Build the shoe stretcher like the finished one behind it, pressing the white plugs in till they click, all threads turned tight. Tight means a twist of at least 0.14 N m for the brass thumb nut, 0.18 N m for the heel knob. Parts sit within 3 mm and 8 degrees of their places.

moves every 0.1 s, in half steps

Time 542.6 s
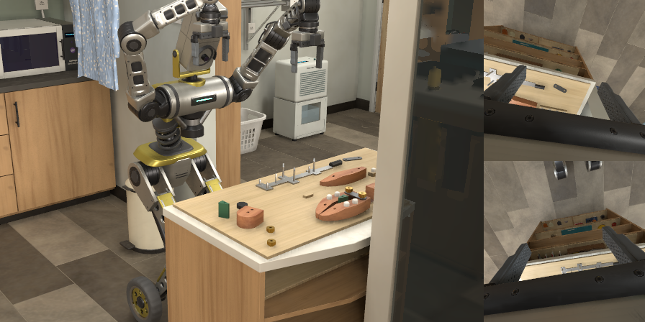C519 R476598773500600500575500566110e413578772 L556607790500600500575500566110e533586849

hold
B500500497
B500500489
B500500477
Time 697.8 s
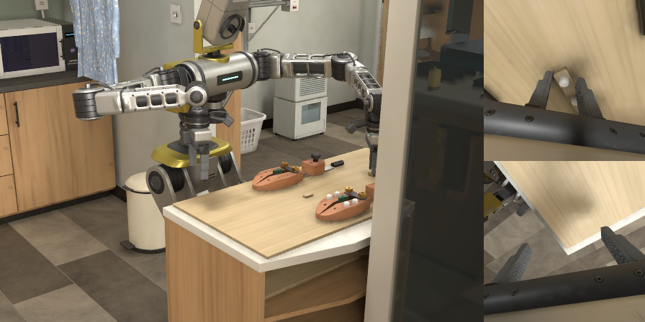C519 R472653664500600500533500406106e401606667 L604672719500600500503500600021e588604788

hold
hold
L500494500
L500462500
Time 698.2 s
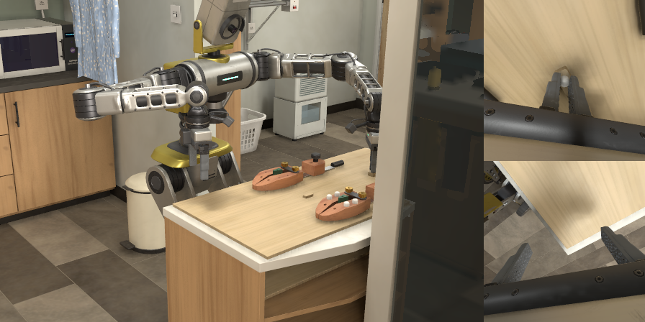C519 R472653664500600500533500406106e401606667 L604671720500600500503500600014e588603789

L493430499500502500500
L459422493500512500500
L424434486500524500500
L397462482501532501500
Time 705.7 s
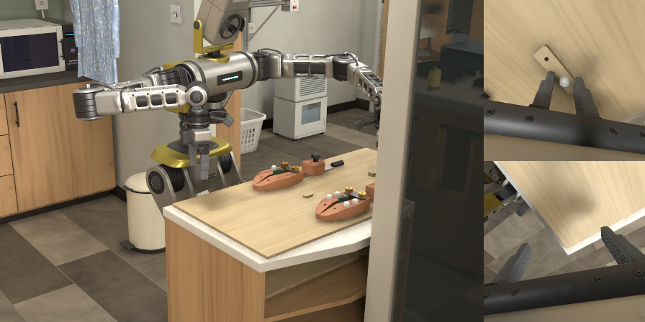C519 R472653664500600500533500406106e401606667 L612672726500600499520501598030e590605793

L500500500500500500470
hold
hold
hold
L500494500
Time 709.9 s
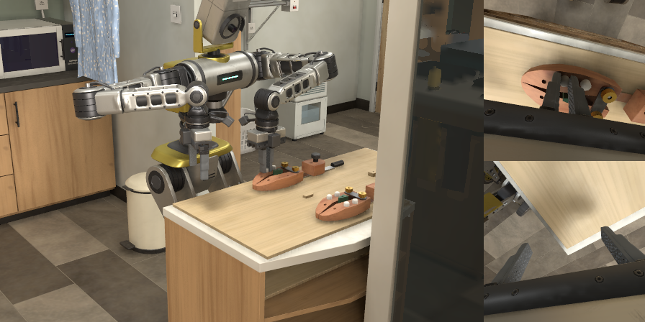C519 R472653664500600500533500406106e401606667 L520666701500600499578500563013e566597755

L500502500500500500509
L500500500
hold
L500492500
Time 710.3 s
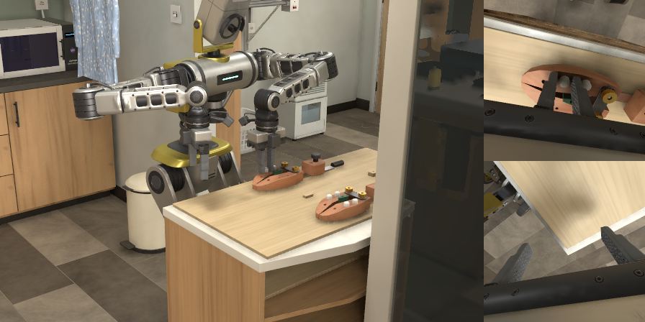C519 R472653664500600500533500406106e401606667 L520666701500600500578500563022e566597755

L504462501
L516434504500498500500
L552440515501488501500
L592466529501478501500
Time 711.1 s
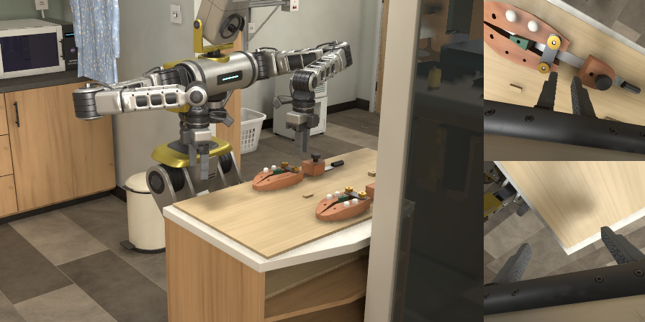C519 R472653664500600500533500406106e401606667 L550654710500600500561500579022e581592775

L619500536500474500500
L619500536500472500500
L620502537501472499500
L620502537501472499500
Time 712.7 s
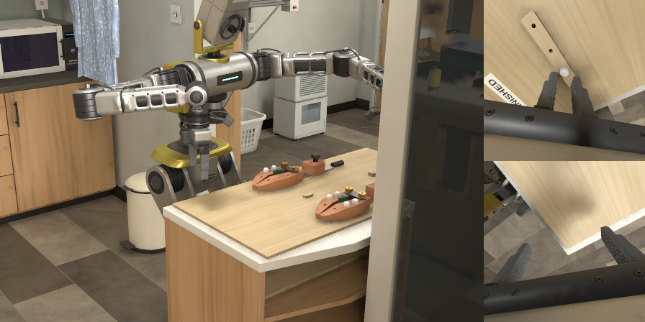C519 R472653664500600500533500406106e401606667 L621666732500600500510500599022e590602797

L497514500500500500508
L494528500
L497532500
L497528500
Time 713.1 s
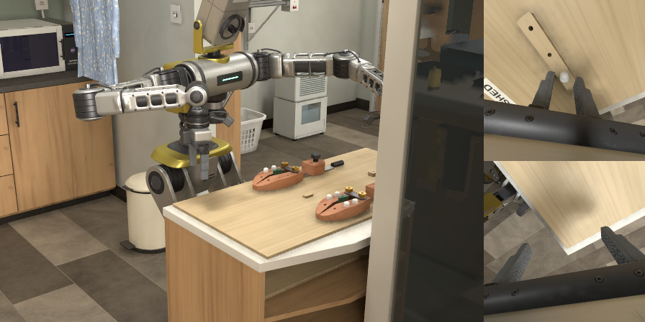C519 R472653664500600500533500406106e401606667 L620669732500600500510500599030e590604797

L499516499
L500506500
hold
hold
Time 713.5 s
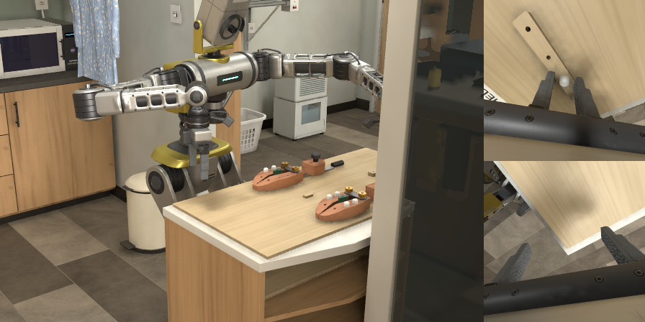C519 R472653664500600500533500406106e401606667 L620672732500600500510500599030e590605796

L500500500499498501470
hold
L500500500500500500500
hold
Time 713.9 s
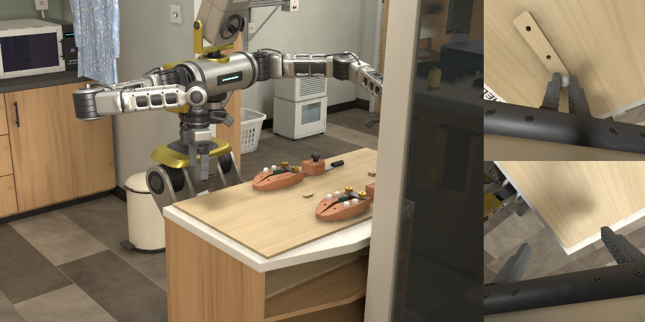C519 R472653664500600500533500406106e401606667 L620672732500600500510500600014e590605797

L499494499
L499462499
L491430497500502500500
L463420483500510500500
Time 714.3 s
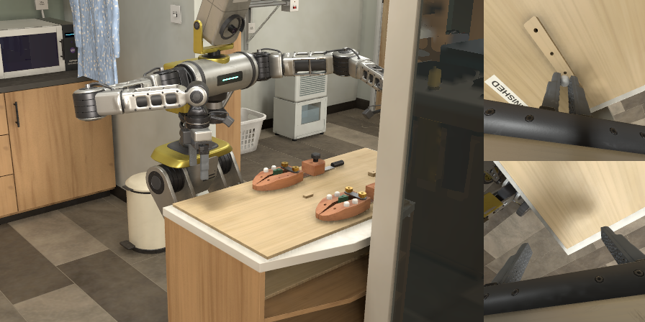C519 R472653664500600500533500406106e401606667 L618662731500600500511500599014e590601797

L432434469500518500500
L406462458500526500500e493468484
L392488453500530500500e491478475
L386500450501530501500
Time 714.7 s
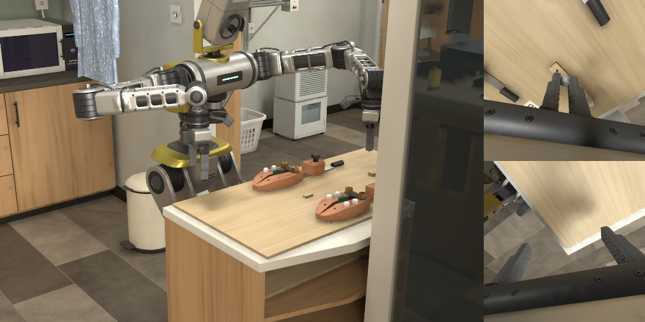C519 R472653664500600500533500406106e401606667 L601655723501600500528500596014e589595795

L388500448501530501500
L388500448499530501500
L386500450499530501500
L386500450500530500500
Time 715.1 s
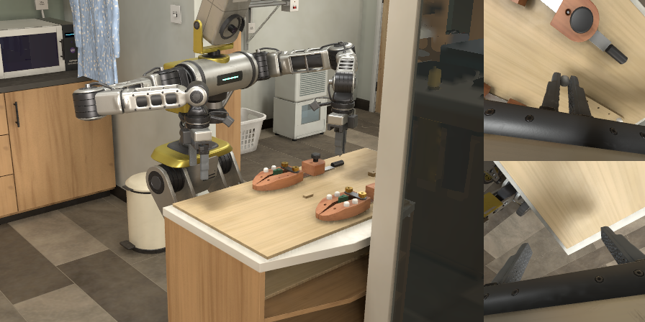C519 R472653664500600500533500406106e401606667 L573655711500600500551500586014e585594784

L386500447500532500500
L386500450499532501500
L388502451499530501500
L395506453500528500500e450500431
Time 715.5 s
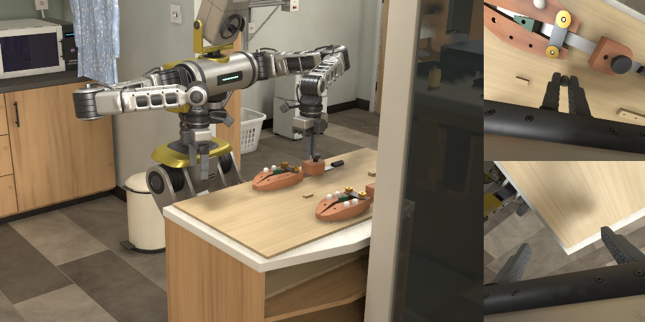C519 R472653664500600500533500406106e401606667 L552655702500600500568500574014e577594769

L405514457500526500500e447502434
L432526469499518501500
L462536482499510501500
L486526492
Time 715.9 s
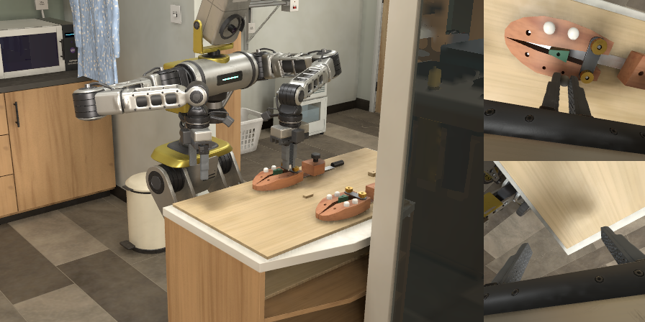C519 R472653664500600500533500406106e401606667 L536661694500600500578500563014e569596758

L496510499500502500500
hold
hold
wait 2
L501506499
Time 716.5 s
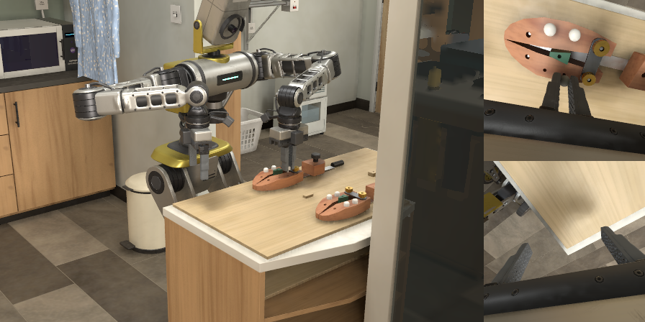C519 R472653664500600500533500406106e401606667 L536662694500600500578500562014e569597758

L500512497
L500514497
L500510500
L500508500
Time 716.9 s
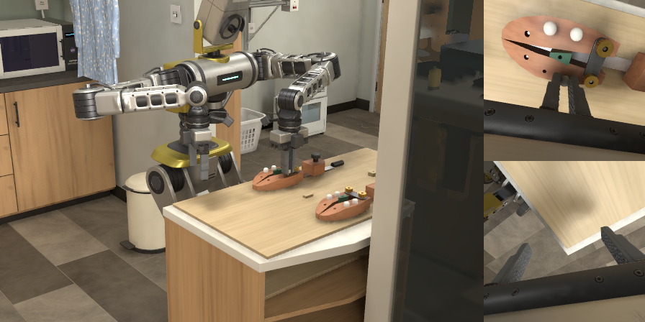C519 R472653664500600500533500406106e401606667 L536664694500600500578500563014e568598758

L500508500
L500508500
L500508500
hold
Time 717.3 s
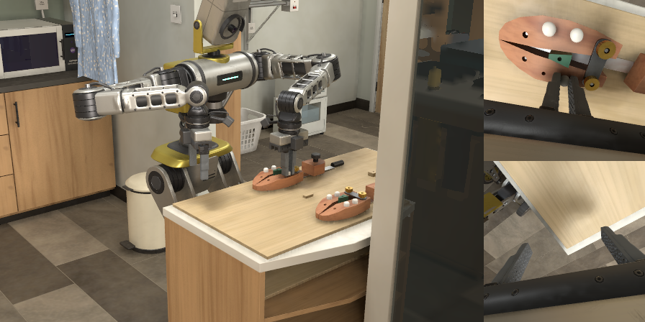C519 R472653664500600500533500406106e401606667 L536666694500600500578500563014e568599757

L500502500
hold
hold
L500500500500500500510
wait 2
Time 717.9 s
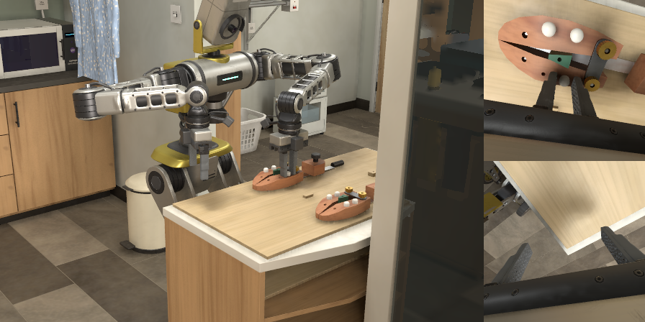C519 R472653664500600500533500406106e401606667 L536666694500600500578500563024e568599757

hold
L501480501
L504446501
L527434513500496500500
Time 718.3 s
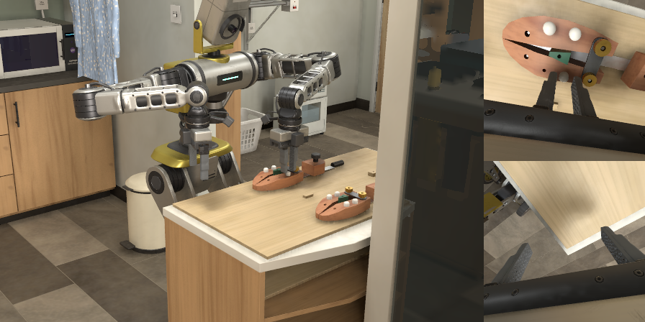C519 R472653664500600500533500406106e401606667 L537661694500600500578500563024e569597758

L567452532500492500500
L598476549500488500500
L609492552500488500500
L611498553500488500500
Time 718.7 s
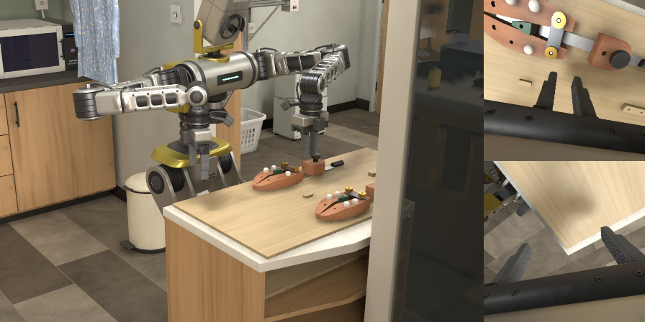C519 R472653664500600500533500406106e401606667 L555654703500600499573500568024e579594771

L611500553501486501500
L611502553503486500500e532500568
L611502553501486499500e526498565
L611498553500488500500
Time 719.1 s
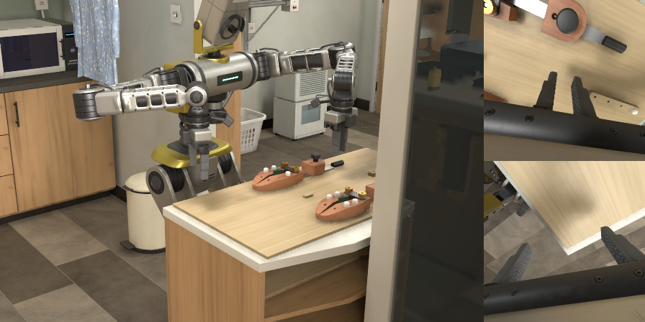C519 R472653664500600500533500406106e401606667 L579654715500600500566500575024e586594786

L611498553500488500500
L611502553500486500500
L611502553501486499500
L611500553501488499500
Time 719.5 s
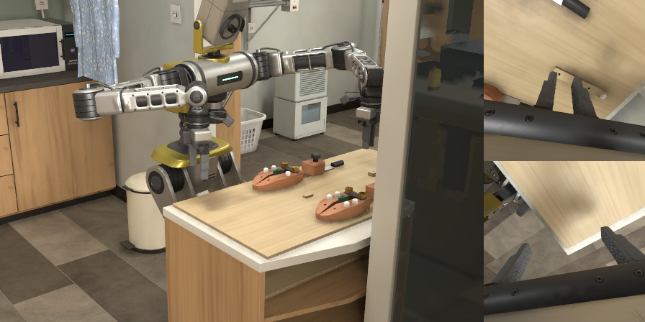C519 R472653664500600500533500406106e401606667 L603654726499600500558500582024e590596797

L611500553501488499500
L601510549499488499500
L588530542499488499500
L561546529501492499500
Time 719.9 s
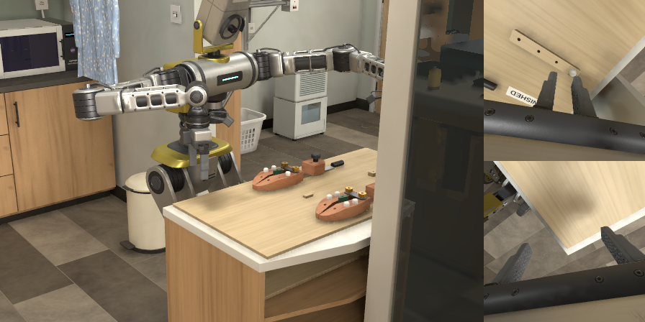C519 R472653664500600500533500406106e401606667 L622656736500600499551501586024e591600801

L528554514
L506542503
L500520497
hold
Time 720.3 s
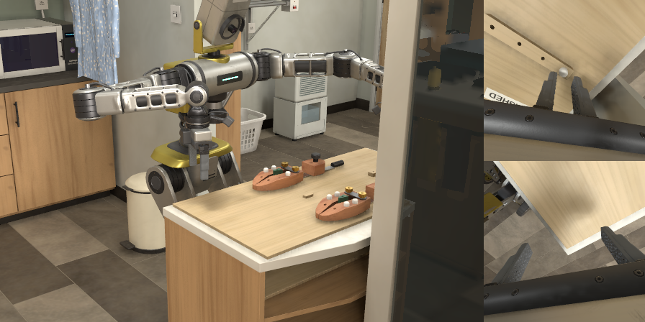C519 R472653664500600500533500406106e401606667 L628665739500600500549500587024e591604800

hold
hold
L497514500500500500506
L497528500e499504501
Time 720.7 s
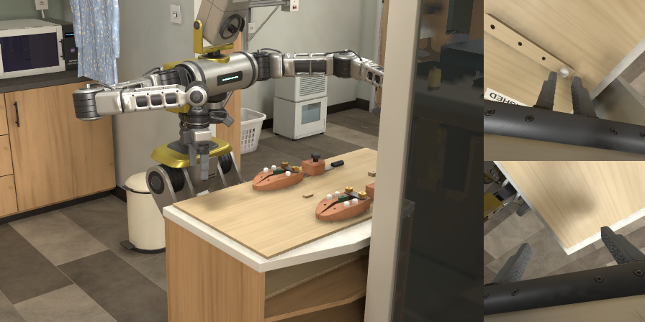C519 R472653664500600500533500406106e401606667 L628666738500600500549500587024e591604800

L499534501
L500526500
L500516500
hold
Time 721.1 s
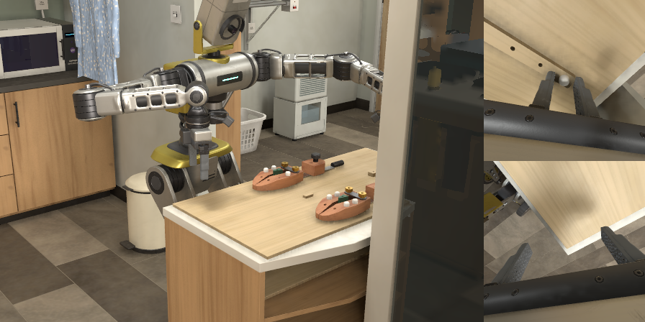C519 R472653664500600500533500406106e401606667 L628672739500600500549500587030e591606799

hold
hold
L499500499499500501470
hold
hold
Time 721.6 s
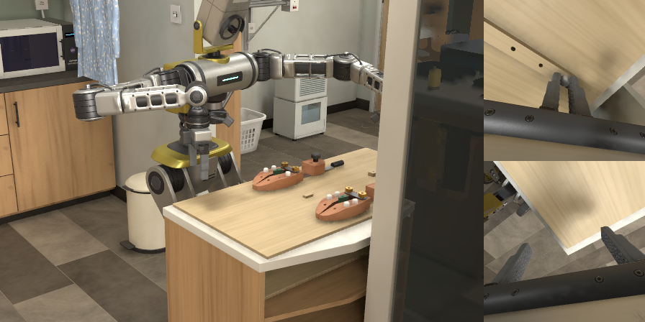C519 R472653664500600500533500406106e401606667 L628672738499600500549500587014e591606799

hold
L500480500
L500442500
L479420490499502499500
